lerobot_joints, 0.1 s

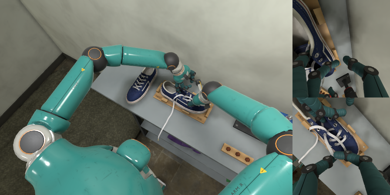R joints 111 45 -117 94 106 -41 104, 512 -89 898, 16 17 -97, 75 -66 1, 14, tips 0 -17 145, 12 -8 134, -12 37 146. L joints 96 33 -97 70 -81 42 36, 601 -6 889, 28 -35 -89, 89 -26 38, 37, tips 0 13 145, 12 -72 147, -12 -11 146. Torso joints 484. Base. Camera 144 -131 1693, 31 31 -90, 54 -84 -10
{"right_j1.pos": 111.0, "right_j2.pos": 44.6, "right_j3.pos": -116.9, "right_j4.pos": 93.9, "right_j5.pos": 106.0, "right_j6.pos": -41.2, "right_j7.pos": 103.8, "right_grip.pos": 11, "right_thumb_x.pos": 0.0, "right_thumb_y.pos": -16.8, "right_thumb_z.pos": 145.4, "right_index_x.pos": 11.5, "right_index_y.pos": -7.8, "right_index_z.pos": 133.6, "right_middle_x.pos": -11.5, "right_middle_y.pos": 37.4, "right_middle_z.pos": 146.5, "left_j1.pos": 95.8, "left_j2.pos": 32.7, "left_j3.pos": -96.6, "left_j4.pos": 69.6, "left_j5.pos": -80.7, "left_j6.pos": 42.5, "left_j7.pos": 35.8, "left_grip.pos": 29, "left_thumb_x.pos": 0.0, "left_thumb_y.pos": 12.5, "left_thumb_z.pos": 145.3, "left_index_x.pos": 11.5, "left_index_y.pos": -71.7, "left_index_z.pos": 146.8, "left_middle_x.pos": -11.5, "left_middle_y.pos": -10.9, "left_middle_z.pos": 146.2, "t1.pos": 484.4, "forward.pos": 0.0, "left.pos": 0.0, "turn_left.pos": 0.0}

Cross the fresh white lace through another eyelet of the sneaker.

{"right_j1.pos": 111.1, "right_j2.pos": 43.5, "right_j3.pos": -116.9, "right_j4.pos": 93.3, "right_j5.pos": 105.8, "right_j6.pos": -41.1, "right_j7.pos": 105.6, "right_grip.pos": 11, "right_thumb_x.pos": 0.0, "right_thumb_y.pos": -15.9, "right_thumb_z.pos": 145.2, "right_index_x.pos": 11.5, "right_index_y.pos": -8.4, "right_index_z.pos": 133.2, "right_middle_x.pos": -11.5, "right_middle_y.pos": 38.0, "right_middle_z.pos": 146.5, "left_j1.pos": 95.6, "left_j2.pos": 33.9, "left_j3.pos": -96.6, "left_j4.pos": 70.6, "left_j5.pos": -80.9, "left_j6.pos": 42.1, "left_j7.pos": 35.5, "left_grip.pos": 31, "left_thumb_x.pos": 0.0, "left_thumb_y.pos": 12.6, "left_thumb_z.pos": 145.3, "left_index_x.pos": 11.5, "left_index_y.pos": -75.2, "left_index_z.pos": 145.0, "left_middle_x.pos": -11.5, "left_middle_y.pos": -11.0, "left_middle_z.pos": 146.2, "t1.pos": 484.3, "forward.pos": 0.0, "left.pos": 0.0, "turn_left.pos": 0.0}
